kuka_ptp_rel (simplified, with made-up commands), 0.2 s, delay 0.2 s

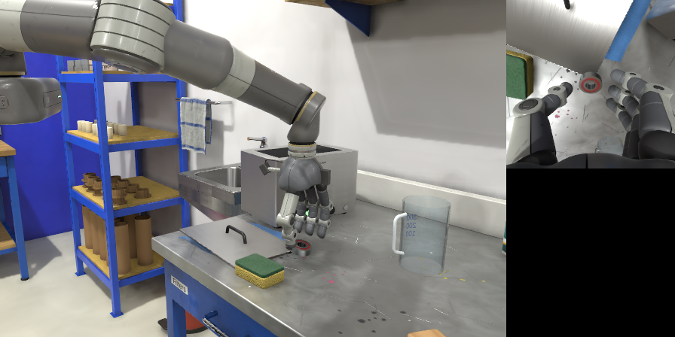R joints 51 94 72 84 112 -83 -163, 669 -93 835, 2 2 -100, 76 65 3, 65, tips 0 -45 176, 30 43 178, 0 43 178, -30 43 178. Torso joints 893. Camera 332 -926 1179, 26 94 -22, 96 -26 0

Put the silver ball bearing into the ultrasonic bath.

PTP_REL {A1 -0.15, A2 0.41, A3 -0.56, A4 -0.16, A5 -1.15, A6 1.05, A7 1.21}
GRIP(59.4)
SET_thumb({thumb_x 0.0, thumb_y 5.2, thumb_z -0.1})
SET_index({index_x 0.0, index_y -3.9, index_z 0.1})
SET_middle({middle_x 0.0, middle_y -4.3, middle_z 0.0})
SET_ring({ring_x 0.0, ring_y -4.3, ring_z 0.0})
